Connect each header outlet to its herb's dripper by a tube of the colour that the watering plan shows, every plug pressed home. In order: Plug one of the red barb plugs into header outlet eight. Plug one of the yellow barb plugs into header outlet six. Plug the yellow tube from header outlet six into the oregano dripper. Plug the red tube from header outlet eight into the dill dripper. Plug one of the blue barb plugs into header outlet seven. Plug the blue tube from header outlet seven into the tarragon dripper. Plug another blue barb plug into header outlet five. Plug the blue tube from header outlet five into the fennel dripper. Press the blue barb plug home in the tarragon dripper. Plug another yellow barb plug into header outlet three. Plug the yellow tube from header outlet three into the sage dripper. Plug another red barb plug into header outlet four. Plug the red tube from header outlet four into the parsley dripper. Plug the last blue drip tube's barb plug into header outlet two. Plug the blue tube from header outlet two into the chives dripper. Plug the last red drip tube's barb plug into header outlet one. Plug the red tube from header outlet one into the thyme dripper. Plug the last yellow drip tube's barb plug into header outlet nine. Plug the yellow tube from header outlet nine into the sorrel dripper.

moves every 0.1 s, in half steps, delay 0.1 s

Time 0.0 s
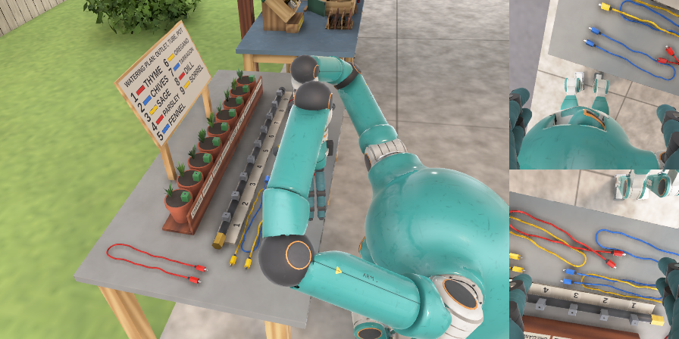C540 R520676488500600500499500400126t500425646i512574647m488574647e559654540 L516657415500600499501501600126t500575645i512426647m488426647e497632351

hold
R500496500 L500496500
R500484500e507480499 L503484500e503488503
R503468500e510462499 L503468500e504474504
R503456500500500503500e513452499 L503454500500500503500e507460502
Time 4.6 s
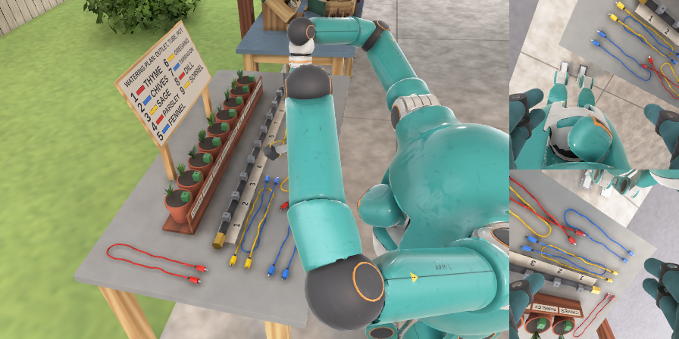C540 R514658483492590458543465417098t500441646i512556647m488556647e578632544 L512637390506597522475480595098t500560646i512444647m488444647e515609309

R467582474465434542500t500506500i500488500m500488500 L480550381516466485500t500494500i500511500m500511500
R463586469479430548500t500507500i500489496m500489496e473622492 L482550382512466486500t500494499i500511496m500511496
R461590465499426545500t500508499i500489491m500489491 L479552382507466485500t500493499i500511492m500511492
R460588464519426537500t500509500i500487485m500487485 L479552382503468486500t500492500i500513486m500513486
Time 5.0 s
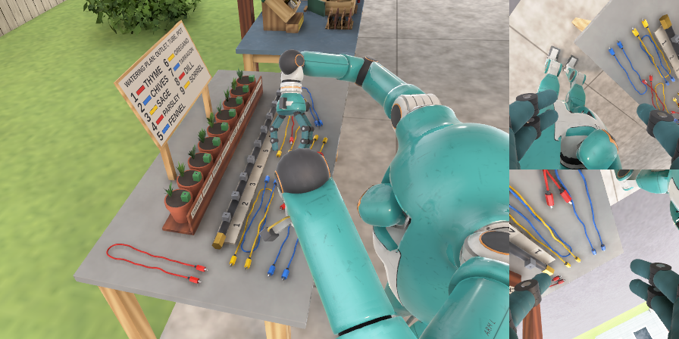C540 R506676475494579439587475458075t500448646i512541643m488541643e572658543 L508648365509594534449476582076t500552645i512459643m488459643e533620283

R463576464533430526500t500509497i500488488m500488488 L480548384496468490500t500491497i500512487m500512487
R467568468543434517500t500509493i500489492m500489492 L480550384489466491500t500491494i500511492m500511492
R470562471551438507500t500509489i500490497m500490497 L482550385482466492500t500491490i500510496m500510496
R472560471552440500500t500512487i500494499m500494499 L483550386479466495500t500487487i500506499m500506499
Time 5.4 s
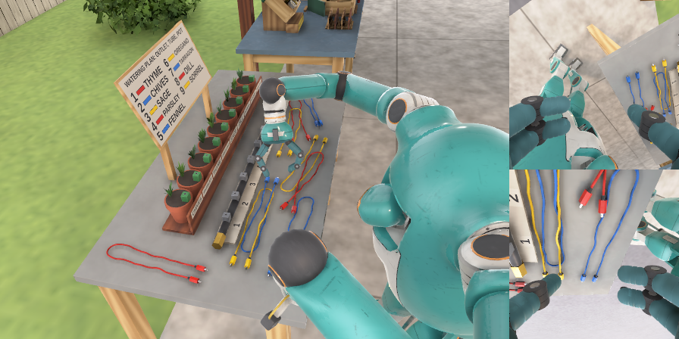C540 R499692469508594466600493504049t500461639i512527631m488527631e549661534 L504659339508595530428485568050t500540640i512473631m488473631e552621272

R474554473550444491500t500511491i500495500m500495500 L481548391477466497500t500489490i500505500m500505500
R477548473547448486500t500509495i500497500m500497500e399494423 L483548392475466499500t500492494i500504500m500504500
R482538478537460487500t500506498e422476439 L483548392470466504500t500495498
R488526487526472489500t500505499e449474458 L484546394469466505500t500495500
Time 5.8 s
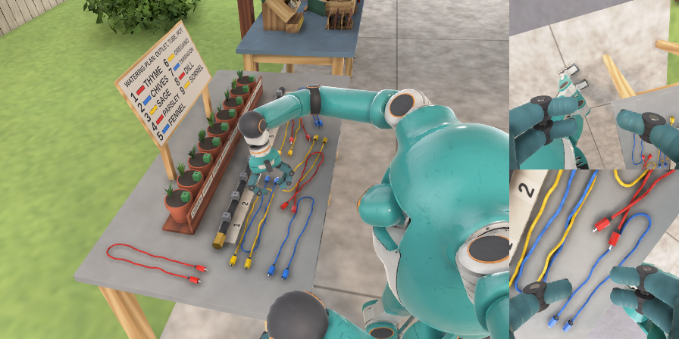C540 R494702464522597504591478536032t500473630i512522631m488522631e527660519 L500670315503599513413496549033t500528629i512478631m488478631e562620269

R496516496514486495500t500505500e474486478 L488538415474472505500t500494500
Rt500506499i500498499m500498499 L490524443481482507500t500495499i500501499m500501499
R500500500500500500500t500502500i500499500m500499500 L495512472490492504500t500498500i500500501m500500501
Rt500502499i500497499m500497499 Lt500498499i500502499m500502499
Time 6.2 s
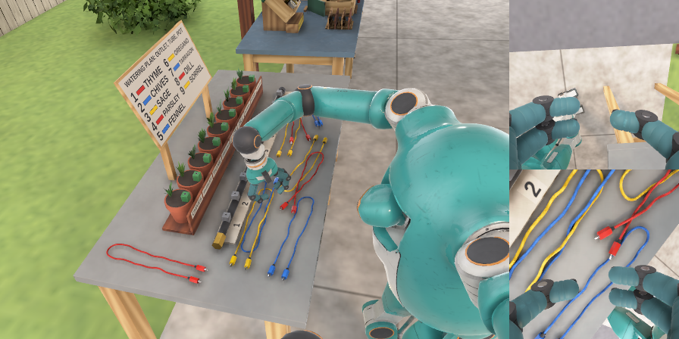C540 R493704464524596512587473540025t500478629i512520630m488520630e524658516 L498676301499600499407499536026t500523629i512479630m488479630e566619268

Rt500499501i500501501m500501501 Lt500499500i500499500m500499500
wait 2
B500498499
B500495498
B499491496
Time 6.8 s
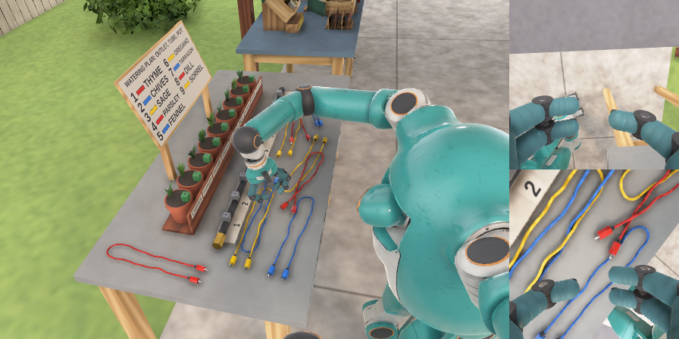C540 R494704464524596512588473540026t500478630i512521631m488521631e524658517 L498676301499600499407499537026t500522629i512479630m488479630e565619269

L500500503 B499487495
B499484493
B498481491
B498477490
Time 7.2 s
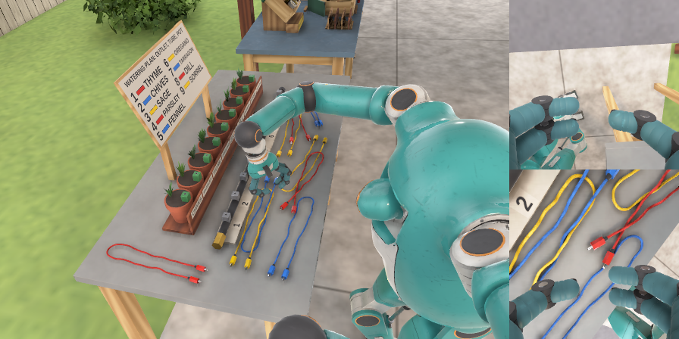C540 R495704472525596511588473539026t500478630i512521631m488521631e527658525 L496676309499600499408499538026t500522629i512479630m488479630e563619277

B498474489
B498472488
B498469487
B497467486
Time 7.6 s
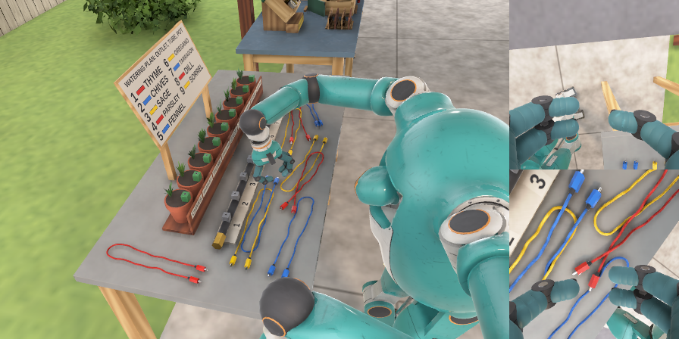C540 R499704487525596510590473535026t500478630i512521631m488521631e533659540 L494676324499600499409499541026t500522629i512479630m488479630e560619290

B497465485
B497464484
B497463483
B497462483
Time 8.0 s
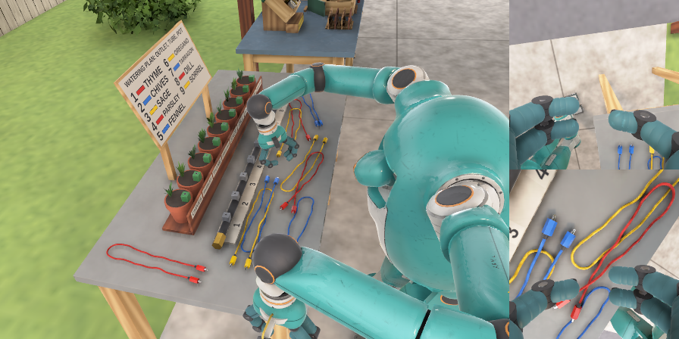C540 R505704506525596509591473531026t500478630i512521631m488521631e541658558 L492676344498600499411499546026t500522629i512479630m488479630e556619307

B497462484
B496462484
B496462483
B497462483
